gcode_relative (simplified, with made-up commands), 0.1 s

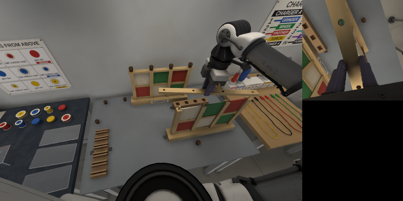R 671 -116 1097, 0 1 -100, -98 -21 0, 25. Base. Head 14 48. Camera 246 19 1454, 65 16 -74, 24 -97 0

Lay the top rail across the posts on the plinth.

G91 G1 X2.9 Y-16.2 Z-5.9 A0.0 B-0.1 C3.5 S0.2
